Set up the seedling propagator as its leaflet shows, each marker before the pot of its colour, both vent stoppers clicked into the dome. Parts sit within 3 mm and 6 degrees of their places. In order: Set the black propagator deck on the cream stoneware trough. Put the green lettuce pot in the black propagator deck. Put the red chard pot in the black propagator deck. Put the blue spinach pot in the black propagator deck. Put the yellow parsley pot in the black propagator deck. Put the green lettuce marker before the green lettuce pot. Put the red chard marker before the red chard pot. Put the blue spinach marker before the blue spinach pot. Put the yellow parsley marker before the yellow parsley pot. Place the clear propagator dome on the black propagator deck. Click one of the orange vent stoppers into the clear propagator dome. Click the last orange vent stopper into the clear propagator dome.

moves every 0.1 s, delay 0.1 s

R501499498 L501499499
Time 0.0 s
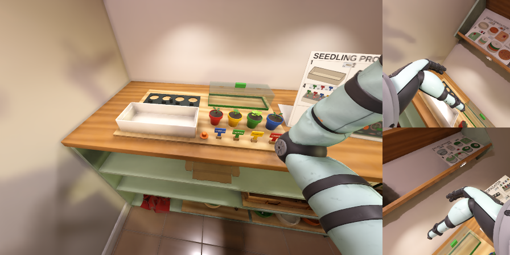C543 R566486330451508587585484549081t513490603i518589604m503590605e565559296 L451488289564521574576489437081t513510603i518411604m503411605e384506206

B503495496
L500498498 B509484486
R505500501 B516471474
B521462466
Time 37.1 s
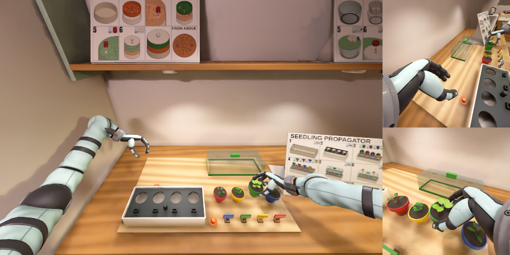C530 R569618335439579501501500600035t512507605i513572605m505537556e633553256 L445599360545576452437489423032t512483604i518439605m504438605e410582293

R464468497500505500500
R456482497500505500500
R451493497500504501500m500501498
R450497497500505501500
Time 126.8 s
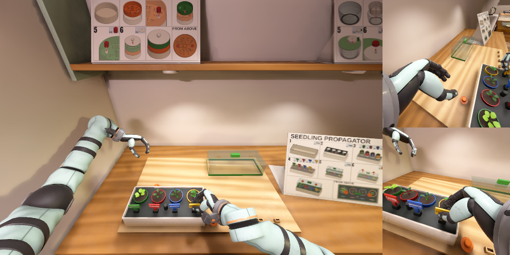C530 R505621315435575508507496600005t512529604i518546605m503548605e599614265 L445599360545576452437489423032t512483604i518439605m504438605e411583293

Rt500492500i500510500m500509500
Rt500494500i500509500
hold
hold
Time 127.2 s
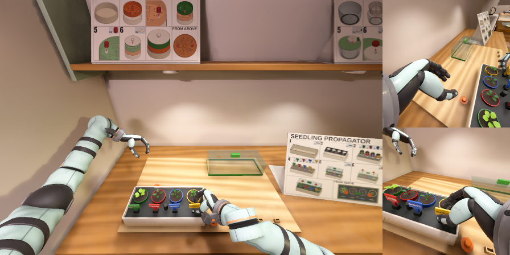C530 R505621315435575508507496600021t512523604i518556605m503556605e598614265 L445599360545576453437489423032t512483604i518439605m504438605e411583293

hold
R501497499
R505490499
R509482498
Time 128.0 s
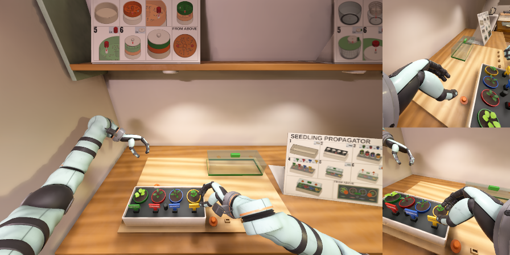C530 R512608315435575508508496600022t512522604i518556605m503556605e604608269 L445599360545576452437489423032t512483604i518439605m504438605e411583293

R507489499
hold
hold
hold
hold
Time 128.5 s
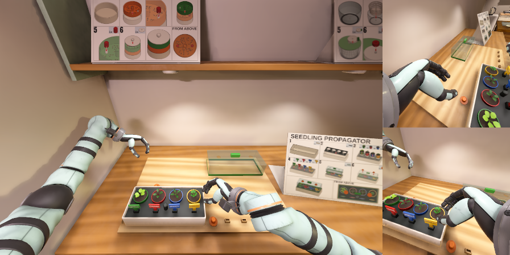C530 R514605315435575508507496600022t512522604i518556605m503556605e606606269 L445599360545576452437489423033t512484604i518438606m504438605e411583293

Lt500501501i500498501
Lt500506502i499492502m500507497
Lt500516502i497482501m500518483
Lt501522499i496479498m501524467
Lt500521497i496481496m502517463
Lm501506476
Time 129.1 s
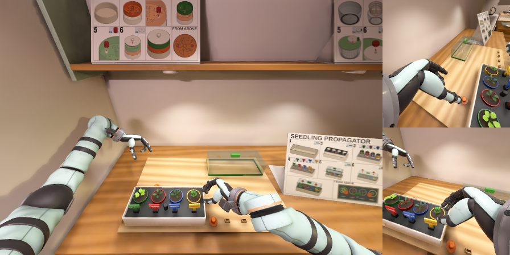C530 R514605315435575508507496600022t512522604i518556605m503556605e606606269 L445599360545576452437489423052t513504605i514416605m505463574e411583293

Lt500507498
Lm500500496
hold
hold
hold
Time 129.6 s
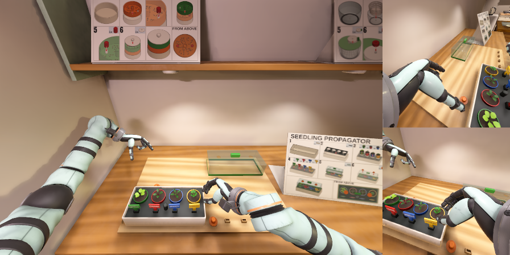C530 R514605315435575508507496600022t512522604i518556605m503556605e606606269 L445599360545576452437489423061t513511603i513411603m505463562e411583293

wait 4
R506497505 L503508497501503500500t500493502i500507502
R514495513 L507519495503506499500t500487502i500514502
R522494522500499501500 L511530494504508499500t500484501i500517501
R528493529 L513538493504511499500t500488500i500513500
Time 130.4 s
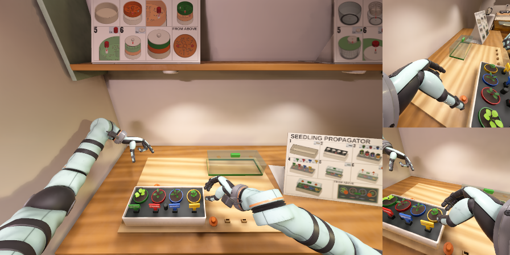C530 R518604319435575507507496600022t512522604i518556605m503556605e611602268 L447605359543577452432492427048t513502605i513421605m505463562e413587293

R532491532500499500500 L514541492505512498500t500491500i500511500
R533491533500499500500 L513540493505511499500t500489500i500506500
R533491534500499501500 L509532494504509499500t500494500i500505500
R532491534 L506521495503507499500t500497500i500505500
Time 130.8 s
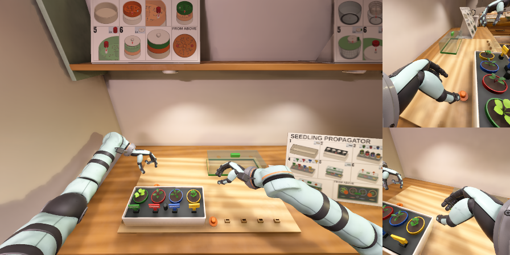C530 R534601336434575505505497600022t512522604i518556605m503556605e618592267 L453625356536579450419499441027t513488605i513434605m505463562e420592293

R532491533500499500500 L502509497t500498500
R533490533 L500501498t500497500
R533491534499499500500 Li500503500
R532491534 Lt501487498i501513498m500500498
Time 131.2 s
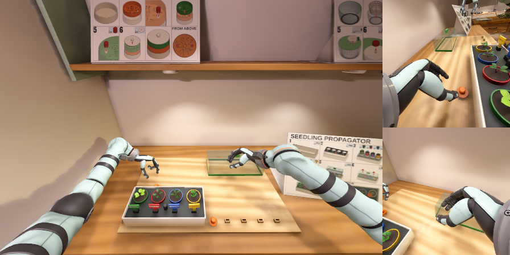C530 R547598350433575503503498600022t512522604i518556605m503556605e621585270 L453628356534580450418500443023t513486605i513438605m505463562e421592293

R532491534500499500500 Lt500497500i500503500m500500501
R532491534 Lt500501500i500497500m500500501
R532491534500499500500 Li499493501
R532491533
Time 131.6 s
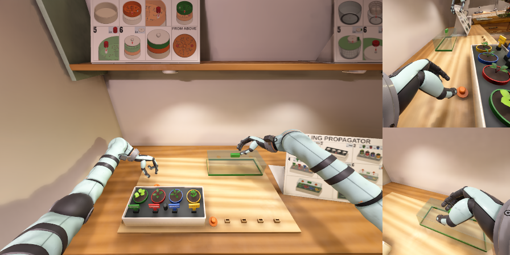C530 R561594366433574501501500600022t512522604i518556605m503556605e617581277 L453628356534580450418500443017t513482605i513441605m505463562e421592293

R530492531500499499500 Lt500501500
R528494529
R521496522
R513498514500500499500 L500498498
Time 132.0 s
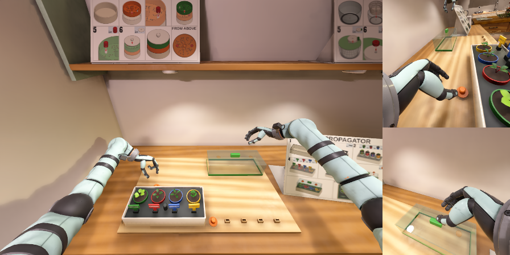C530 R575592380432574499499500600022t512522604i518556605m503556605e610576286 L453628356534580450418500443020t513484605i513438606m505463562e421592293

R506499506
R501499501
R500498499
hold
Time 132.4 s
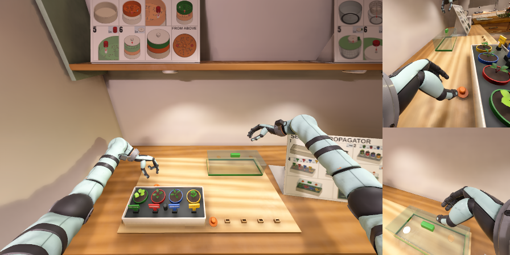C530 R577592383433574499499500600022t512522604i518556605m503556605e608575288 L453628355534580450418500443020t513484605i513438606m505463562e421592293

hold
hold
R498498498 L499499498
L498499498
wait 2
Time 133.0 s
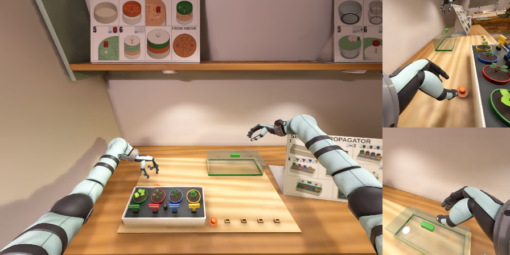C530 R577592383433574499499500600022t512522604i518556605m503556605e608575288 L453628355534580450418500443020t513484605i513438606m505463562e421592293

hold
L502505494
L505513490
L508518487
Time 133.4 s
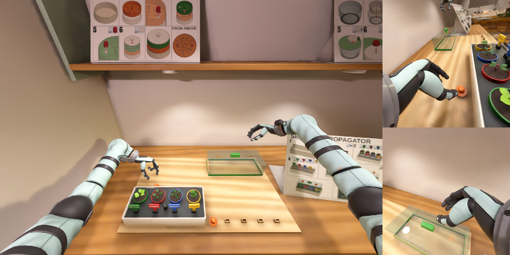C530 R577592383433574499499500600022t512522604i518556605m503556605e608575288 L454632354534580450418500443020t513484605i513438606m505463562e421595291

L509520486
L507517487
L505513490
L503507494
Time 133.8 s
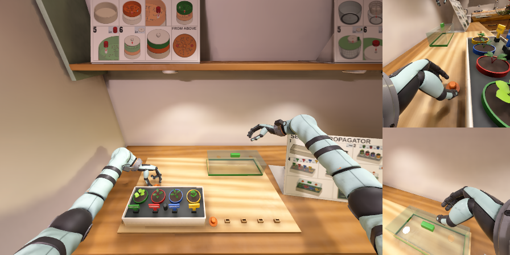C530 R577592383433574499499500600022t512522604i518556605m503556605e608575288 L458640349534580450418500443020t513484605i513438606m505463562e421602286

hold
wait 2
Lt500494500i500506500
hold
Li500506500
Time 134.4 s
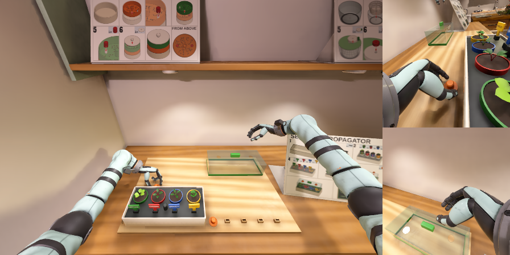C530 R577592383433574499499500600022t512522604i518556605m503556605e608575288 L458640349534580450418500443017t513481605i513441606m505463562e421602286

Lt500495500i500506500
Lt500496500i500506500
Lt500496500i501506500
Lt500495500i501507500
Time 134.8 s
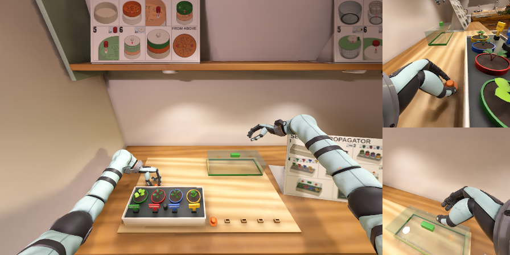C530 R577592383433574499499500600022t512522604i518556605m503556605e608575288 L458640349534580450418500443008t513476605i513447606m505463562e421602286

Lt500496499i501506498m500500499
Lt500491497i501510496m500500497
Lt501486495i502514494
L500494498i502513495m500500497
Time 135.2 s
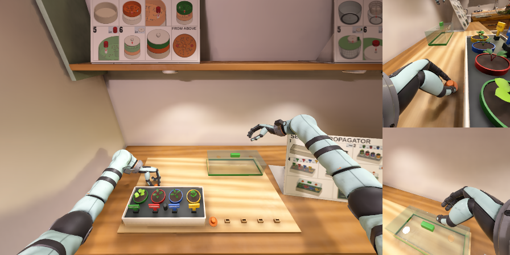C530 R577592383433574499499500600022t512522604i518556605m503556605e608575288 L458640349534580450418500443006t513475605i513450605m505463561e421602286

L499485498t501485495i502513495m500500497
L494477501501500502500
L486472505502500504500m500500497
L478470509503499506500
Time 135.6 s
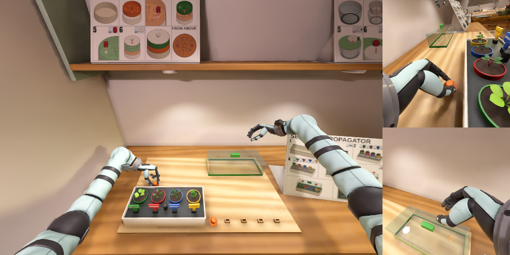C530 R577592383433574499499500600022t512522604i518556605m503556605e608575288 L456634349532581451418498443006t513474604i513450605m505463558e418600287

L471471513504498508500
L468474514504499509500t502486496m500500498
L469475514504499509500
L474480511503499508500
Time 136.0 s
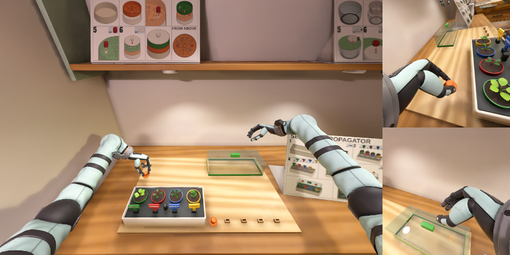C530 R577592383433574499499500600022t512522604i518556605m503556605e608575288 L441621356521588457420491441006t513474604i513450605m505463555e413590291

L480488508502499506500m500500498
L488494505
L495497501501500501500
L499498498501500501500
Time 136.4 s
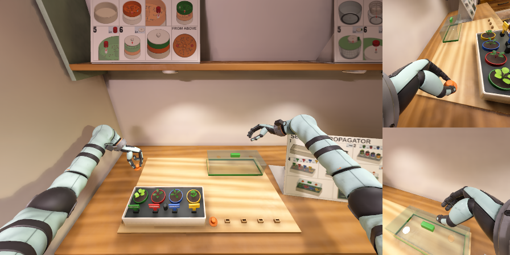C530 R577592383433574499499500600022t512522604i518556605m503556605e608575288 L435618359517589459421488440006t513474604i513450605m505463553e412585293

hold
hold
R494506498t500494500i500506500m500506500
R487515498
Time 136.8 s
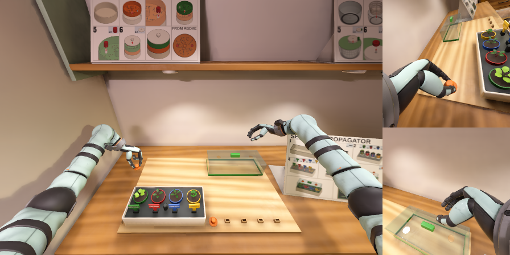C530 R577592383433574499499500600022t512522604i518557605m503557605e608576288 L435618359517590459421487440006t513474604i513450605m505463553e412585293

R480525498
R476532498500501500500
R476533498
R480530498
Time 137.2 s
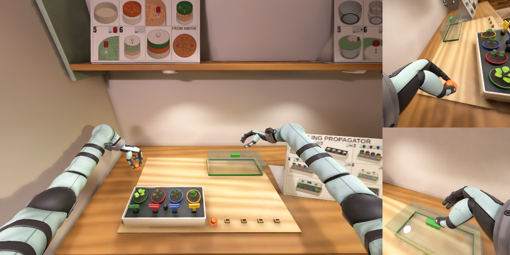C530 R568605383433574499500500600033t512517604i518562605m503562605e605584287 L435618359517590459421487440006t513474604i513450605m505463553e412585293

R487526498
R493523498
R495520498
R498517498
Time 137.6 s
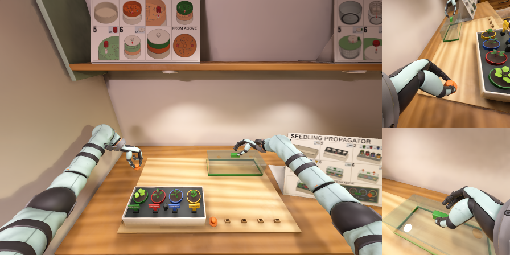C530 R562617382433574500499500600033t512516604i518562605m503562605e602590286 L435618359517590459421487440006t513474604i513450605m505463553e412585293

R499509499
hold
hold
Rt501502501i500497500m500498501 L500499499
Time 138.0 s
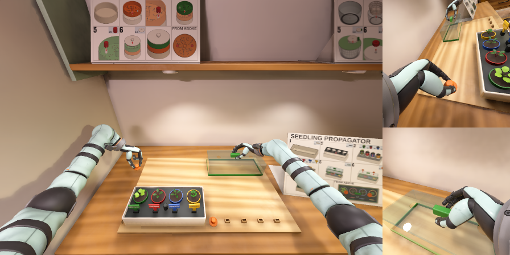C530 R562621383433574500500500600033t512516604i518562605m503562605e601591286 L435618359517590459421487440006t513474604i513450605m505463553e412585293

Rt501505501i500495500m500496501
Ri500495500 L500498499
R499499498500500500500t500505500i500495500m500495500
Rt500506500i500495500m500495500
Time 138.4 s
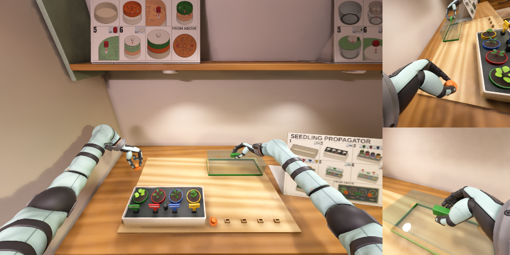C530 R562621383433574500500500600023t513522605i518556605m504558605e601591286 L435618359517590459421487440006t513474604i513450605m505463553e412585293

Ri500495500m500495500
Rt500505500i500495500m500495500
Rt500505500i500495500m500495500
Rt500506500i500499500m500495500
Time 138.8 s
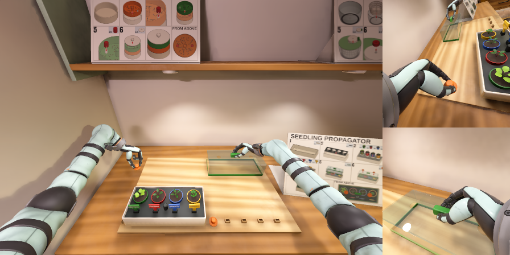C530 R562621383433574500500500600014t513526605i518552606m504553605e601591286 L435618359517590459421487440006t513474604i513450605m505463553e412585293

Rt500501500m500497500
Rt500506498i499496498m500499499
Rt501510497i499492498m500498499
R500498498t501513495i499491497m500497498
R500490498t501512496
R499479497t501509497i500492498
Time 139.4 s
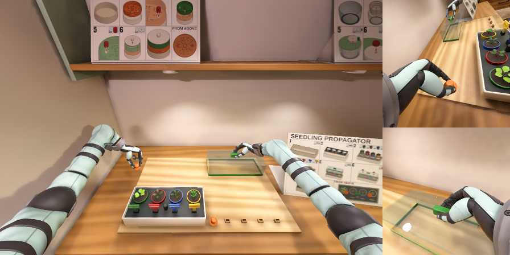C530 R562619382433574500500500600012t513528605i517552605m504552605e602590286 L435618359517590459421487440006t513474604i513450605m505463553e412585293

R494465495i500493498
R488457491
R481459485t502511497i500492498m500496499
R473465480t502512496i500492497
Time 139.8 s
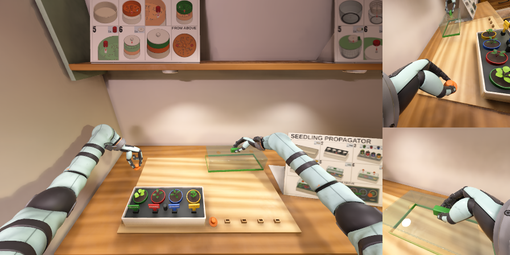C530 R557604379433574500500500600012t512527605i518551606m504553605e606585285 L435618359517590459421487440006t513474604i513450605m505463553e412585293

R466476476
R461485473500500501500
R459490471500501501500m500496498
R459492471
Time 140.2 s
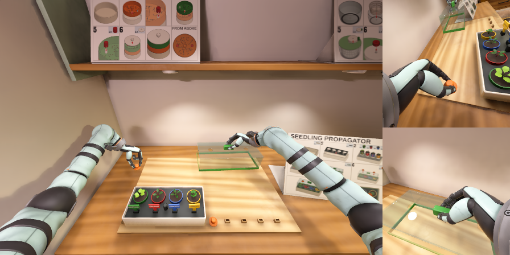C530 R543597369433574501501500600012t512528604i518551605m504553605e609584283 L435618359517590459421487440006t513474604i513450605m505463553e412585293

R459492471
R459492471
R459491472e486507509
R459491472
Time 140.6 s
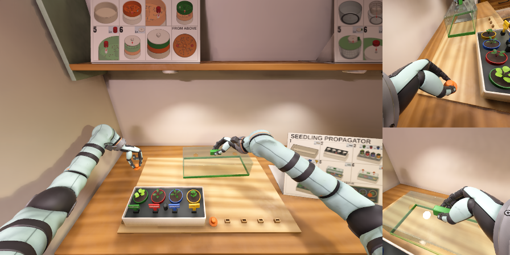C530 R524595356433574501502500600012t512527604i518551605m504552605e606586286 L435618359517590459421487440006t513474604i513450605m505463553e412585293

R459492471500500500500
R459492471
R459491471
R459492471
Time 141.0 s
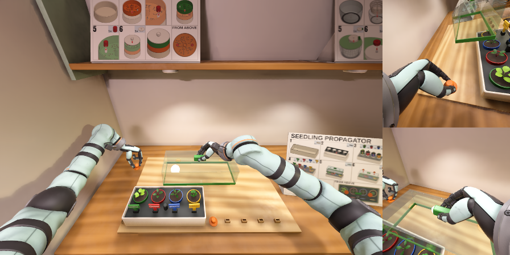C530 R504591342433574502502499600012t512527604i518551605m504552605e597587291 L435618359517590459421487440006t513474604i513450605m505463553e412585293

R460492471
R460492471t503512497i499493498
R461493473
R465494475
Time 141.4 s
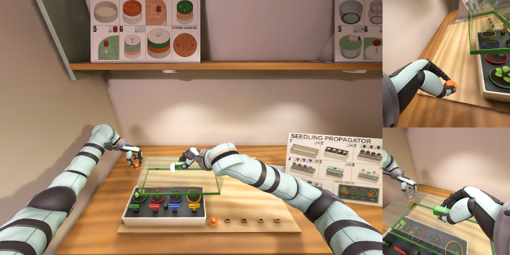C530 R488589331433574501502500600012t512527605i518551605m504552605e582587297 L435618359517590459421487440006t513474604i513450605m505463553e412585293

R474497480
R483499486500501501500
R492499492 Lt503486496i502513496m500499500
hold
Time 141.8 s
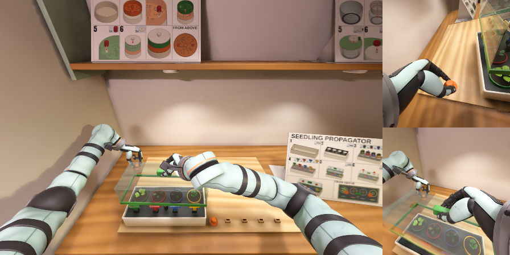C530 R477589324433574502503500600012t513528605i517552606m504552605e574588299 L435618359517590459421487440006t513474604i513450605m505463553e413585293

hold
hold
hold
hold
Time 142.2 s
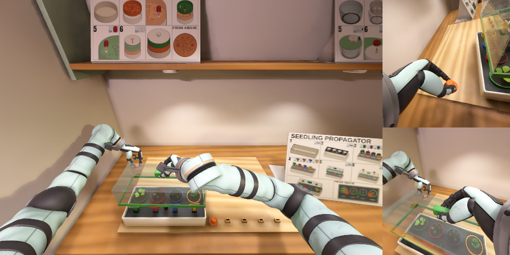C530 R477589324433574502503500600012t513528605i517552606m504552605e574588299 L435618359517590459421487440006t515474604i513449606m505462553e412585293

R502498498
R503498499
hold
Lt500487496i503515495
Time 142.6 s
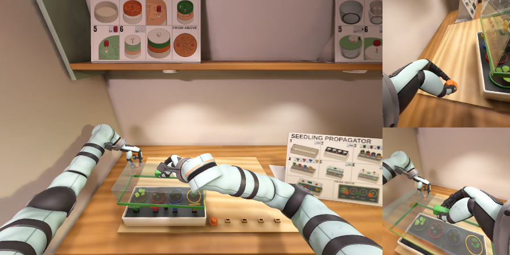C530 R477589324433574502503500600012t513528605i517552606m504552605e574588299 L435618359517590459421487440006t515474604i513449606m505462553e412585293

hold
hold
R501501499498500499500
R500505500497499498500
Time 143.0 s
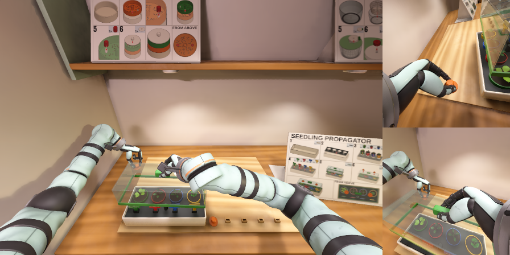C530 R477589324433574502503500600012t513528605i517552606m504552605e574588299 L435618359517590459421487440006t514474604i514449606m505462553e412585293

R500507501497499499500
R501508501497499499500
R501510500
R501511499
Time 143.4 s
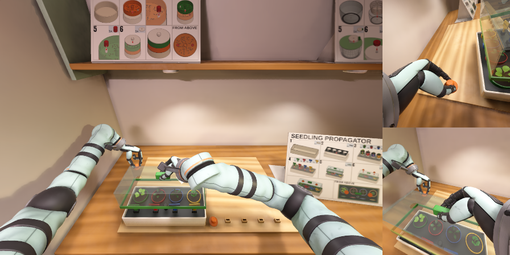C530 R477593325434575497501505600012t513528605i517552606m504552605e574589298 L435618359517590459421487440006t514474604i514449606m505462553e412585293

R501511498500499500500
R501511498
R502511499500499500500
R501509499
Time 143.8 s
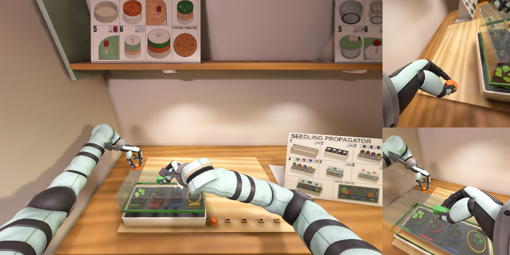C530 R477599325435576496500505600012t513528605i517552606m504552605e575593296 L435618359517590459421487440006t514474604i514449606m505462553e412585293

R501504499
hold
hold
R501500499
